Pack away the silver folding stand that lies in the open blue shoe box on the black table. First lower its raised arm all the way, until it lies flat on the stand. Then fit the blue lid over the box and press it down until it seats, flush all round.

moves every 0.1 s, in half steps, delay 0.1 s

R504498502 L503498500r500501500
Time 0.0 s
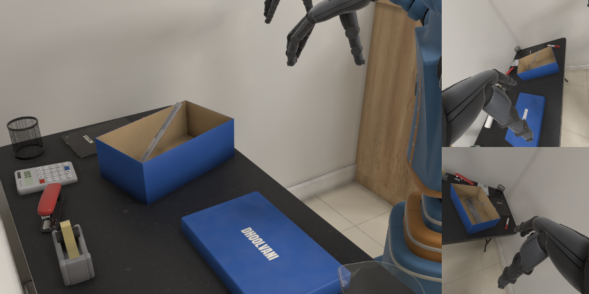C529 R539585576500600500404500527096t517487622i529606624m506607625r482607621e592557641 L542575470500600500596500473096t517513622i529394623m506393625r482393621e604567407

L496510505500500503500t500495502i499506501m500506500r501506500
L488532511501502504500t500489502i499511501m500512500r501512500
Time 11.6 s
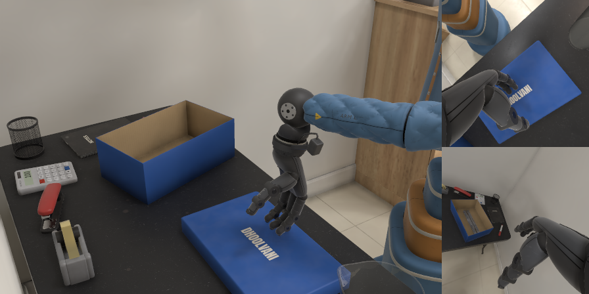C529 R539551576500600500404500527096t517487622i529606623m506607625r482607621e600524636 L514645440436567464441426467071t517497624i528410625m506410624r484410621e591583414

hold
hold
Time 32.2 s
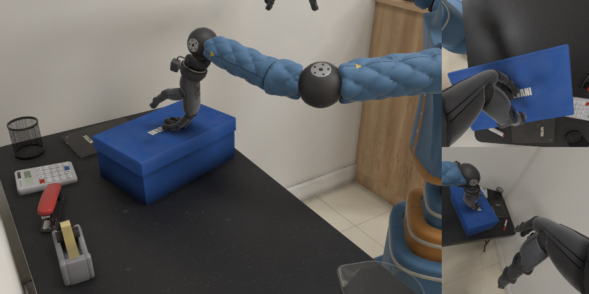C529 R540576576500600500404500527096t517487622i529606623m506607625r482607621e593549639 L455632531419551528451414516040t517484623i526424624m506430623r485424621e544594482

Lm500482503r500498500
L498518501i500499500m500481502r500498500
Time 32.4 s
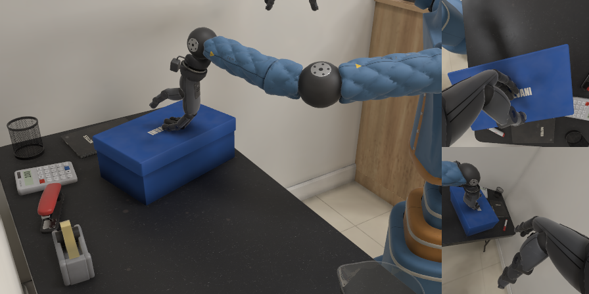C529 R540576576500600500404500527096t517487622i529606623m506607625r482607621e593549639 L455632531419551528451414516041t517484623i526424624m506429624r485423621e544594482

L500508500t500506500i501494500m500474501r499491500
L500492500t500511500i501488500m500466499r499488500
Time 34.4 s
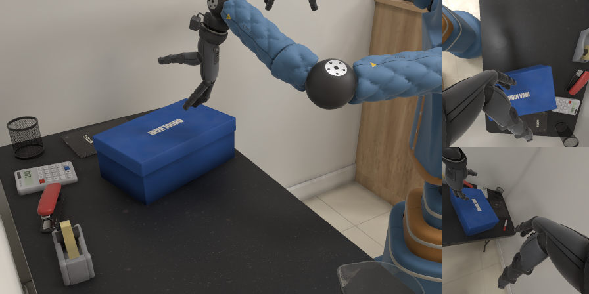C529 R539576576500600500404500527096t517487622i529606623m506607625r482607621e594549639 L467606519418550528452414516096t517513622i529394624m506393625r482393621e545586463

hold
hold
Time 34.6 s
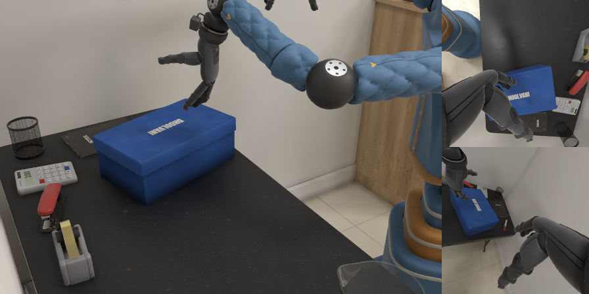C529 R539576576500600500404500527096t517487622i529606623m506607625r482607621e594549639 L467606519418550528452414516096t517513622i529394624m506393625r482393621e545586463

hold
hold
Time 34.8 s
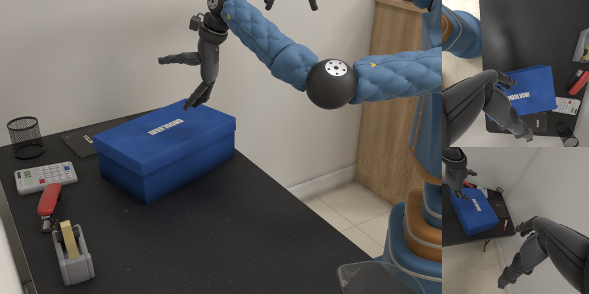C529 R539576576500600500404500527096t517487622i529606623m506607625r482607621e594549639 L467606519418550528452414516096t517513622i529394624m506393625r482393621e545586463

hold
hold
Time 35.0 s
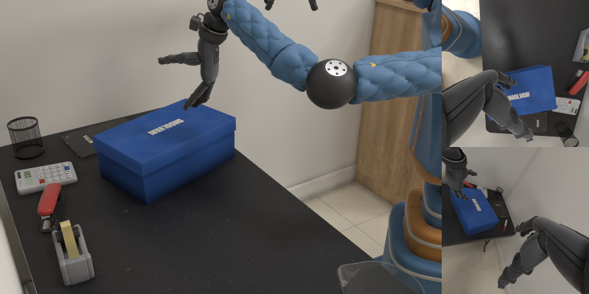C529 R539576576500600500404500527096t517487622i529606623m506607625r482607621e594549639 L467606519418550528452414516096t517513622i529394624m506393625r482393621e545586463

hold
hold
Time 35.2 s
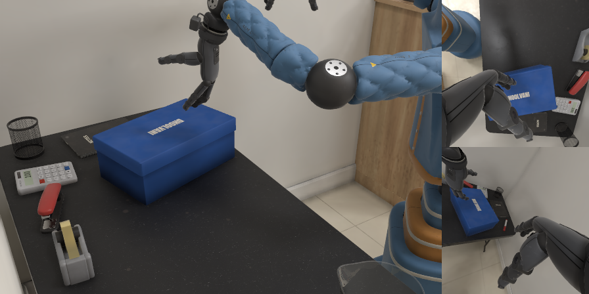C529 R539576576500600500404500527096t517487622i529606623m506607625r482607621e594549639 L467606519418550528452414516096t517513622i529394624m506393625r482393621e545586463

hold
hold
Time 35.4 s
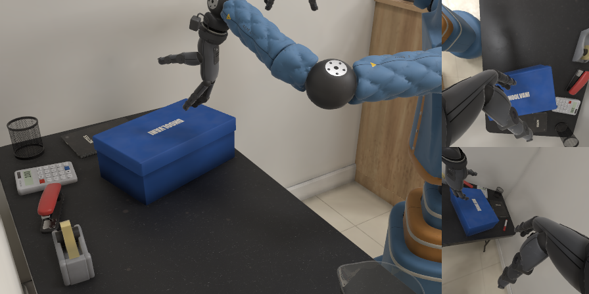C529 R539576576500600500404500527096t517487622i529606623m506607625r482607621e594549639 L467606519418550528452414516096t517513622i529394624m506393625r482393621e545586463

hold
hold
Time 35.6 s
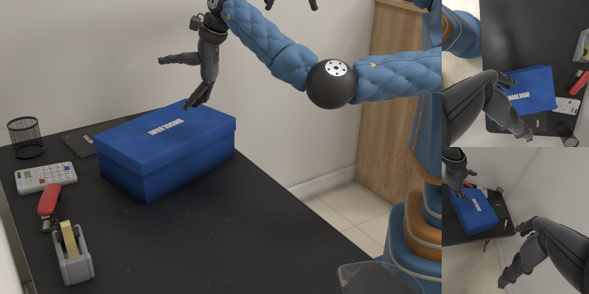C529 R539576576500600500404500527096t517487622i529606623m506607625r482607621e594549639 L467606519418550528452414516096t517513622i529394624m506393625r482393621e545586463

done
